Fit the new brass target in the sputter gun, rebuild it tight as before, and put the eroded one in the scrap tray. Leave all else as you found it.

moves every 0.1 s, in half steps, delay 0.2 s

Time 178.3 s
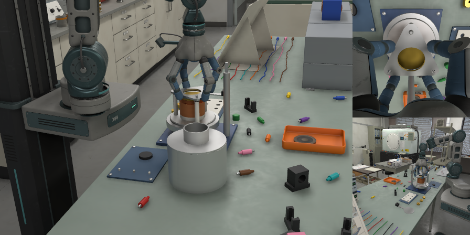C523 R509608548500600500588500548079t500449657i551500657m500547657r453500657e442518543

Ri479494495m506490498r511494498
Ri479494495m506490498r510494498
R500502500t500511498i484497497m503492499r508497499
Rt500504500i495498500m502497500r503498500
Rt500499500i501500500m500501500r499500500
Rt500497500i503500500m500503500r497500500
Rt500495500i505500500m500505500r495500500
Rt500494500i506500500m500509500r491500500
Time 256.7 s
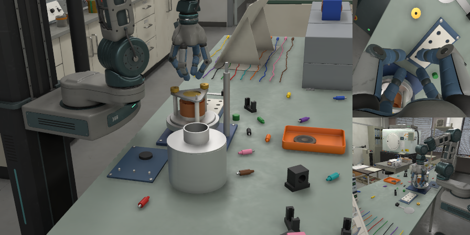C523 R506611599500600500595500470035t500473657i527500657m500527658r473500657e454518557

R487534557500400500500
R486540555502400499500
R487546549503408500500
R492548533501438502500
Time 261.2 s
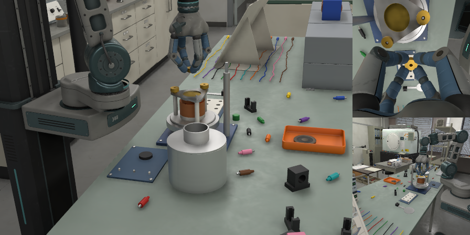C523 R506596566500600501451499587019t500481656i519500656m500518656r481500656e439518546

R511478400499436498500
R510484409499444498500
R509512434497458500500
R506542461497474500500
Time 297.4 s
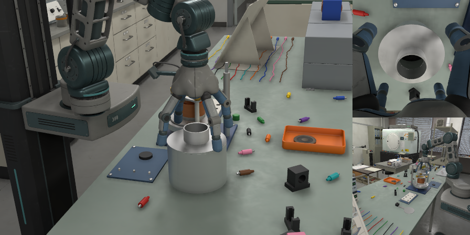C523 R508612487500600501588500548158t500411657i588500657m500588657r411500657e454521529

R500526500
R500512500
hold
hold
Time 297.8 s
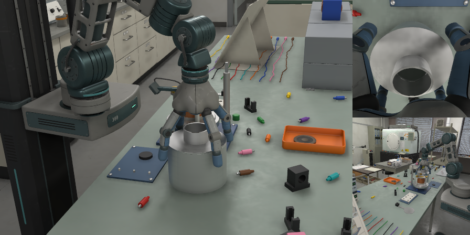C523 R508620487500600500588500548158t500411657i588500657m500588657r411500657e457523527

Rt500512500i488500500m500488500r512500500
hold
Rt500511500i488500500m500489500r511500500
Rt500503500i502500500r511500500
R500498500t500509501i485500502m500485502r513500502
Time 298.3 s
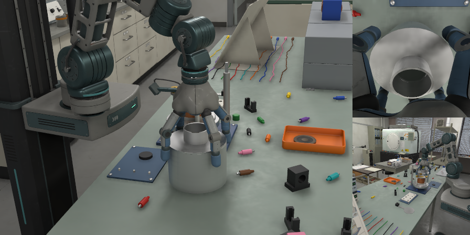C523 R508620487500600500588500548140t500421658i580500658m500580658r420500658e457523527

Rt500520502i467500502m500468502r529500502
Rt500529500i452500498m500455498r542500499
Ri454500498
hold
Ri455500498m501455498
Rm501456498
hold
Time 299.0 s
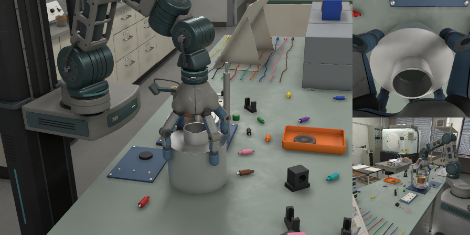C523 R508620487500600500588500548133t500425657i577500658m500577658r425500658e457523527

hold
R500478503
R502454509
R501428524m501456498
R499410543m501456498
R499404556m502456498
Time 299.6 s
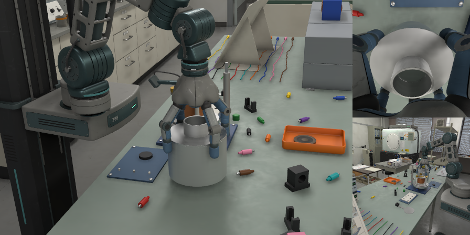C523 R508614489500600500588500548133t500425657i577500658m500577658r425500658e455522528

R498408561i455501498m502456498r541501498e460488537
R497412564i455501498m502456498r541501498
R498412566i455501498m502456498r541501498
R499414570i455501498m502456498r540501498
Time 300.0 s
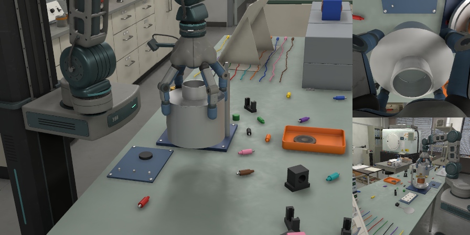C523 R507595501500600500588500548133t500425657i577500658m500577658r425500658e447518537

R499418573i455501498m502456498r540501498
R497420574i455501498m502456498r540501498
R498422578i455501498m502456498r540501498
R499428583i455501498m503456498r540501498
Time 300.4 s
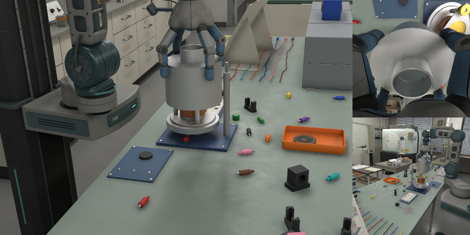C523 R507578516500600500588500547133t500425657i577500658m500577658r425500658e441517544

R498436586i455501498m503456498r540501498
R497450584i455501498m503456498r540501498
R498468581i455501498m503456498r540501498
R499498573i456501498m503456498r540501498
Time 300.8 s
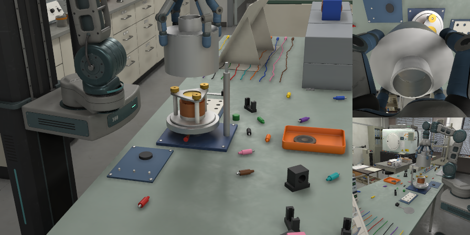C523 R507564533500600500588500547133t500425657i578500658m500577658r425500658e439518549

R501532562i456501498m503456498r540501498
R500566540i455501498m503456498r540501498
R499584518i455501498m503456498r540501498
R498574504i456502498m504456498r540502498
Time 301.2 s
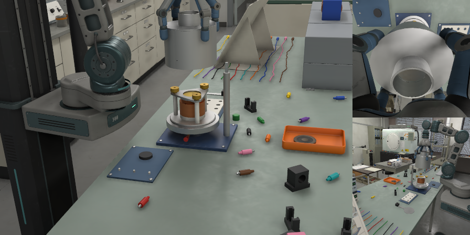C523 R506567547500600500588500548133t500425657i577500658m500577658r425500658e437519551

R500550500i456502498m504456498r540502498
R500522503i456502498m504456498r540502498
Ri456502498m504456498r540502498
Ri456502498m504456498r540502498
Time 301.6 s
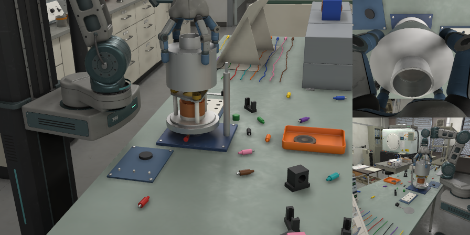C523 R506581549500600500588500548133t500425657i577500658m500577658r425500658e434519551

Ri456502498m504456498r540502498
R500500500i456502498m504456498r540502498
R500514500i456502498m504456498r540502498
R500530500i456502498m504456498r540502498
R499542498i456502498m504456498r540502498
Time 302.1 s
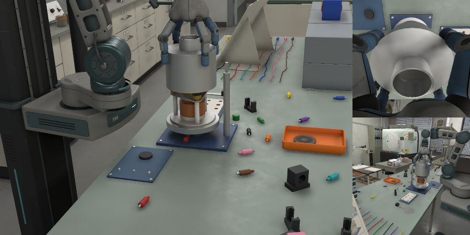C523 R506582549500600500588500548133t500425657i577500658m500577658r425500658e434519551

R499546498i456502498m504456498r539502498
R500548500i455502498m504456498r539502498
R500548500i455502498m504456498r539502498
R500548500i456502498m505456498r539502498
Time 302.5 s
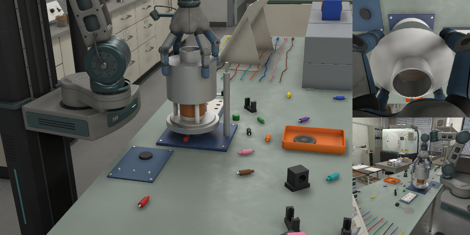C523 R506591548500600500588500548133t500425657i577500658m500577658r425500658e435519551

R500544500i456502498m505456498r539502498
R500532500i456502498m505456498r539502498
R500520500i456502498m505456498r539502498
R498512501i456502498m505456498r539502499
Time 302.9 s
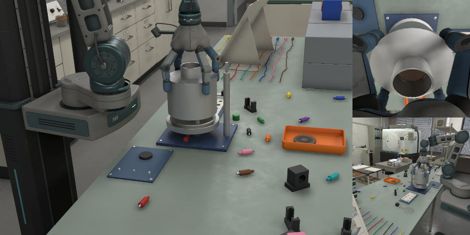C523 R507602548500600500588500548133t500425657i577500658m500577658r425500658e437519550

R498510501i456502498m505456498r539502499
R500504500i456502498m505456498r539502499
Ri456502498m505456498r538502499
Ri456502498m505455498r538502499
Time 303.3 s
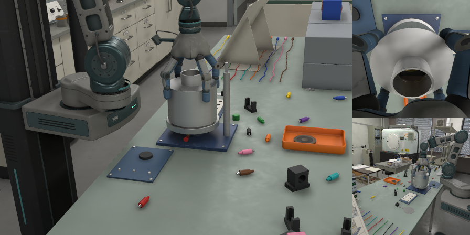C523 R507607549500600500588500548133t500425657i577500658m500577658r425500658e438519550

Rt501527501i456502498m505455498r538502499
R500502500t501520501i466502500m504466500r529502500
Rt500507501i489501502m501489502r510501501
Rt500499500i501500500m500501500r499500500
Rt500497500i503500500m500503500r497500500
Rt500496500i504500500m500504500r495500500
Rt500491500i507500500m500507500r492500500
Ri507500500m500507500r492500500
Rt500496500i502500500m500502500r496500500
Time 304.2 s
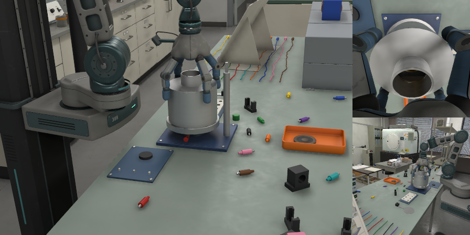C523 R507607548500600500588500548142t500420657i582500658m500582658r420500658e438519550

Rt500501500i498500500
Rr501500500
Rt500501500
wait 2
R500488500
R500472500
R500454500
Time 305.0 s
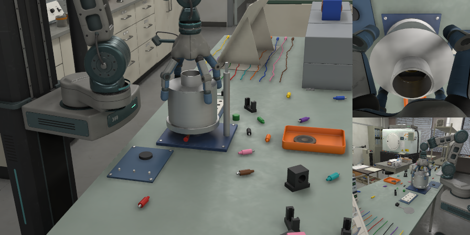C523 R507607548500600500588500548150t500416657i584500658m500585658r416500658e438519550

R500442503498498501500
R505436516498494501500
R512438533500490500500t500506500i494500500m500494500r505500500
R521456552500486500500t500512500i488500500m500488500r511500500
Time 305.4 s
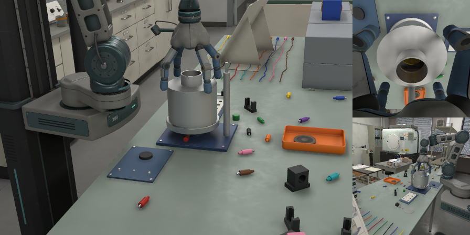C523 R507598549500600500588500548150t500416657i584500658m500585658r416500658e436519550

R523474565500484500500t500512500i488500500m500489500r511500500
R526488573500482500500t500512500i489500500m500489500r510500500
R527496574500480500500t500512500i489500500m500489500r510500500
R527500574501478502500t500512500i489500500m500489500r510500500
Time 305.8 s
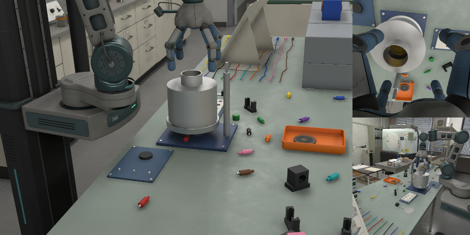C523 R510588559500600500583500556130t500426657i575500658m500575658r424500658e438519551

R526504573501480502500t500512500i489500500m500489500r510500500
R526510570502482499500t500512500i489500500m500489500r511500500
R524514567502482499500t500512500i488500500m500488500r511500500
R519518556500484500500t500512500i488500500m500488500r511500500
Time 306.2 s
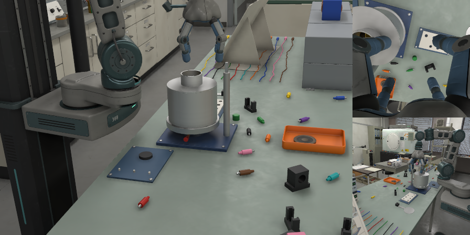C523 R516588575499600499573501568103t500441657i562500658m500563658r436500658e447518555

R516522545500488500500t500512500i488500500m500488500r512500500
R516528543502488499500t500512500i488500500m500488500r512500500
R518536544502486499500t500512500i487500500m500487500r513500500
R518542551500486500500t500512500i487500500m500487500r513500500
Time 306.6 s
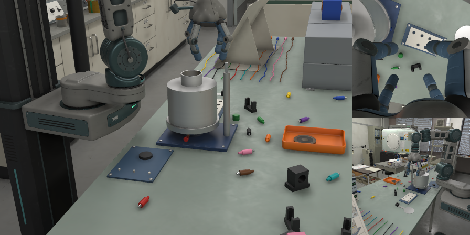C523 R520591587500600499565501576073t500457658i548500658m500549658r449500658e455518559

R520546557500484500500t500505500i487500500m500487500r514500500
R520548557502484499500t500504500i494500500m500494500r512500500
R520548557502484499500i495500499m500494499r507500499
R520546557502484499500t500503499i495500498m500495498r504500498
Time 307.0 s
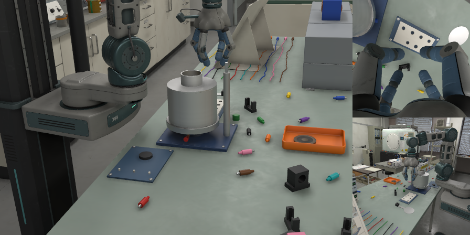C523 R524600598499600499556501583044t500470658i533500658m500534658r464500658e463517565

R523546558502484499500t500508497i488500495m500488495r510500495
R521548556502486499500t500501500i499500500m500499500r501500500
R521548556500486500500t500498501
R520546557499484498500
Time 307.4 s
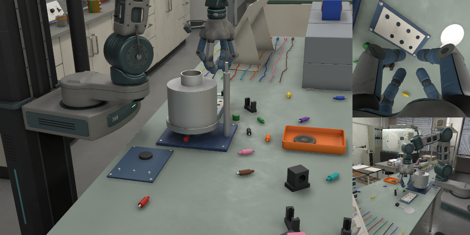C523 R529611611500600500546500589032t500475656i525500656m500526656r474500656e473519574

R520546557500484497500
R519544553502486499500
R517540547502488499500
R513530535502490499500
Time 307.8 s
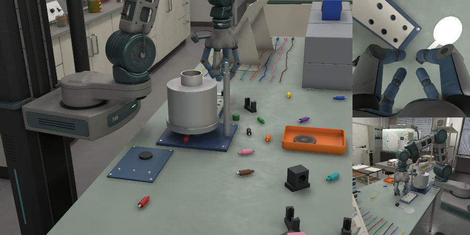C523 R533621623500600499535501593036t500473657i527500657m500527657r473500657e483522585

R508518524502492499500
R503508510
hold
hold
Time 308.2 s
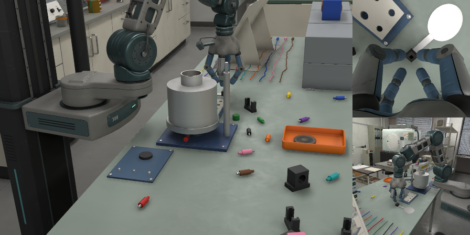C523 R536628631500600500528500596036t500473657i527500657m500527657r473500657e488525592

hold
R502518499
R502536499500502500500
R502542499
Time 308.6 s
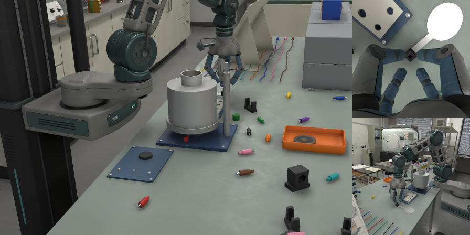C523 R536628632500600500528500596036t500473657i527500657m500527657r473500657e488525592

R500536497500502500500
R500522497
hold
hold
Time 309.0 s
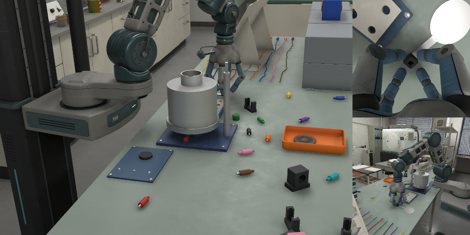C523 R537636631500600500529500596036t500473657i527500657m500527657r473500657e492528595

Rt500506500i495500500m500495500r505500500
Rt500512500i489500500m500489500r511500500
Rt500511500i489500500m500489500r512500500
Rt500502499i497500499m500497499r503500499
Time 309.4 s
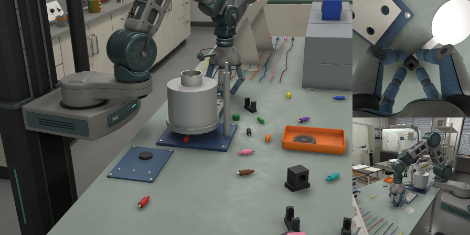C523 R537637631500600500529500596030t500476658i525500657m500525657r475500657e492528595

Rt500505496i492500495m500491495r508500495
Rt500511493i484500490m500483490r516500490
Rt500513493i480500489m500479489r520500489
Rm500480489
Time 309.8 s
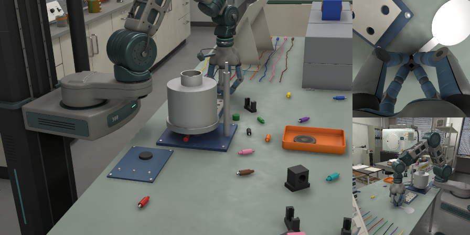C523 R537637631500600500529500596018t500482656i519500656m500519657r482500656e492528595

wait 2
R500480500
R499456498
R498430487
R497414472
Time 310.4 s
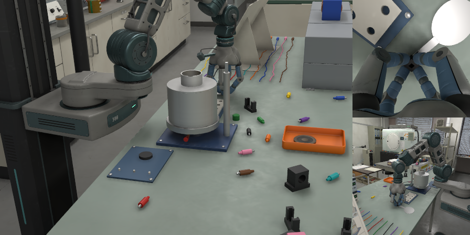C523 R537636631500600500529500596017t500483656i518500656m500518656r482500656e491528595

R496416451
R495426432
R494438418
R492444412
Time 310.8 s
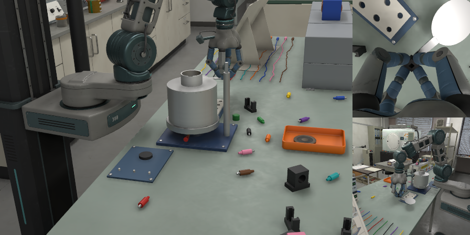C523 R536619626501600501529499596017t500483656i518500656m500518656r482500656e484522586

R494448410498500501500
R494450410e465492442
R493450409e465494446
R491450407
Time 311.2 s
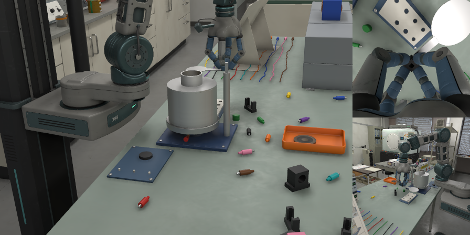C523 R535606607501600500529499596017t500483656i518500656m500518656r482500656e475519573

R494450410
R495450412
R494448410
R494448410
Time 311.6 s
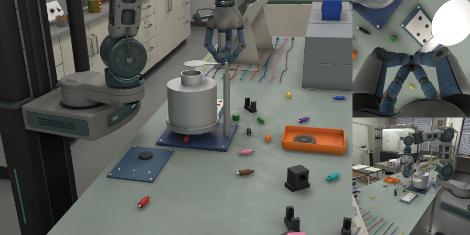C523 R533596588501600500529500596017t500483656i518500656m500518656r483500656e466518563

R494450410
R493452409
R493454409
R494460410
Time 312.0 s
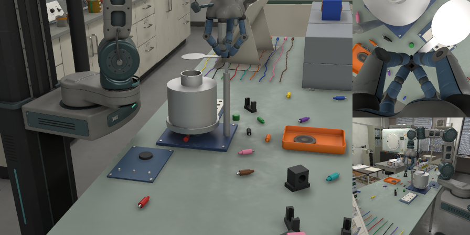C523 R532585568500600500529500596017t500483656i518500656m500518656r483500656e461517556

R494474420
R496490434500502500500
R497510452
R498520470
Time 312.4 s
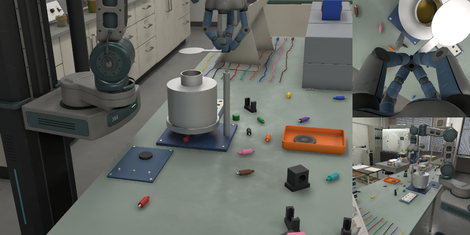C523 R530576549500600500529500596017t500483656i518500656m500518656r483500656e458518552

R498516484
hold
hold
hold
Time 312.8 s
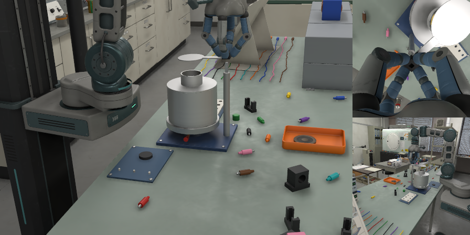C523 R530579541500600500530500595017t500483656i518500656m500518656r483500656e458518550

hold
R501506502
R501514502
R500518500
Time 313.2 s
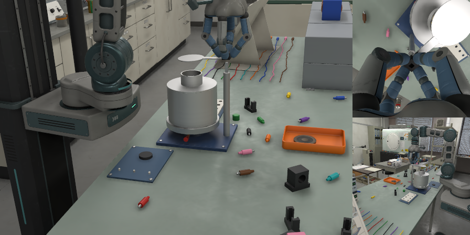C523 R530579541500600500530500595017t500483656i518500656m500518656r483500656e458518550

R500516500
R500520500t500511495i481499490m501480489r518499490
R500528500
R499528498
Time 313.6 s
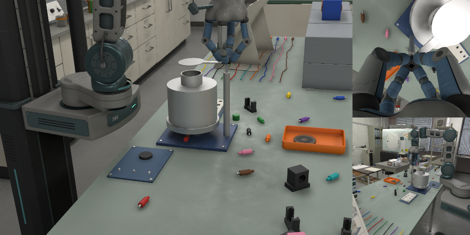C523 R530582542500600500530500595016t500483656i518500656m500518656r483500656e458518550

R499524498
R499514498
hold
R500502500
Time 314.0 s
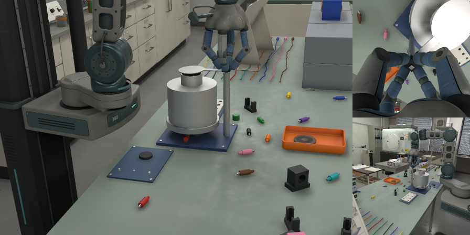C523 R530588542500600500530500596016t500483656i518500656m500518656r482500656e458518550

hold
Rt500508496i486499493m501485492r514499493
Rt500503499i495500498m500495498r505500498
Rt500499500i501500500m500501500r499500500
Rt500497500i503500500m500503500r497500500
Rt500495500i505500500m500505500r495500500
hold
Ri502500500m500502500r498500500
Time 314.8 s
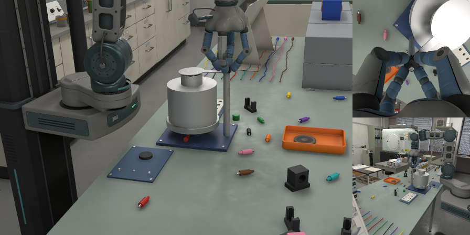C523 R530589542500600500530500595022t500481656i520500656m500521656r480500656e458518550

Ri501500500
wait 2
R500478500t500497500i503500500m500502500r497500500
R502456506t500496501i504500501m500503501r496500501
R508450531
